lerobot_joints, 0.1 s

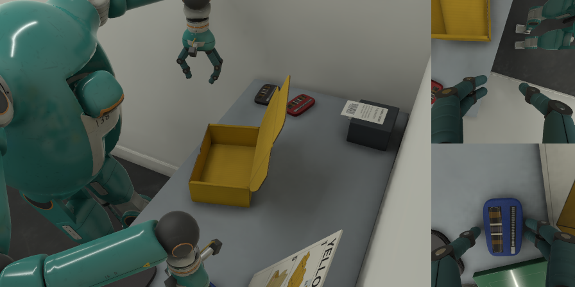R joints 39 62 -28 97 67 -94 63, 445 -376 20, 0 0 -100, 84 -54 0, 75, tips 0 -47 146, 12 45 146, -12 45 147. L joints 73 68 -48 128 97 -102 74, 340 206 183, -7 1 -100, -100 3 7, 54, tips 0 36 145, 12 -35 147, -12 -35 147. Torso joints 474. Base. Camera 618 -698 759, -20 72 -67, 98 20 -8
{"right_j1.pos": 38.5, "right_j2.pos": 62.3, "right_j3.pos": -27.7, "right_j4.pos": 97.0, "right_j5.pos": 67.1, "right_j6.pos": -94.1, "right_j7.pos": 62.6, "right_grip.pos": 60, "right_thumb_x.pos": 0.0, "right_thumb_y.pos": -47.5, "right_thumb_z.pos": 145.6, "right_index_x.pos": 11.5, "right_index_y.pos": 45.4, "right_index_z.pos": 146.4, "right_middle_x.pos": -11.5, "right_middle_y.pos": 44.7, "right_middle_z.pos": 146.5, "left_j1.pos": 72.5, "left_j2.pos": 68.0, "left_j3.pos": -47.9, "left_j4.pos": 128.1, "left_j5.pos": 96.9, "left_j6.pos": -101.5, "left_j7.pos": 73.9, "left_grip.pos": 42, "left_thumb_x.pos": 0.0, "left_thumb_y.pos": 35.8, "left_thumb_z.pos": 145.5, "left_index_x.pos": 11.5, "left_index_y.pos": -34.9, "left_index_z.pos": 146.6, "left_middle_x.pos": -11.5, "left_middle_y.pos": -34.9, "left_middle_z.pos": 146.5, "t1.pos": 474.1, "forward.pos": 0.0, "left.pos": 0.0, "turn_left.pos": 0.0}

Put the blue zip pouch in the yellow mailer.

{"right_j1.pos": 38.5, "right_j2.pos": 62.2, "right_j3.pos": -27.6, "right_j4.pos": 97.0, "right_j5.pos": 67.1, "right_j6.pos": -94.1, "right_j7.pos": 62.6, "right_grip.pos": 55, "right_thumb_x.pos": 0.0, "right_thumb_y.pos": -44.0, "right_thumb_z.pos": 145.4, "right_index_x.pos": 11.5, "right_index_y.pos": 42.5, "right_index_z.pos": 146.4, "right_middle_x.pos": -11.5, "right_middle_y.pos": 41.7, "right_middle_z.pos": 146.5, "left_j1.pos": 72.5, "left_j2.pos": 68.0, "left_j3.pos": -47.9, "left_j4.pos": 128.1, "left_j5.pos": 96.9, "left_j6.pos": -101.5, "left_j7.pos": 73.9, "left_grip.pos": 43, "left_thumb_x.pos": 0.0, "left_thumb_y.pos": 36.1, "left_thumb_z.pos": 145.5, "left_index_x.pos": 11.5, "left_index_y.pos": -35.3, "left_index_z.pos": 146.6, "left_middle_x.pos": -11.5, "left_middle_y.pos": -35.2, "left_middle_z.pos": 146.6, "t1.pos": 474.2, "forward.pos": 0.1, "left.pos": 0.0, "turn_left.pos": 0.0}
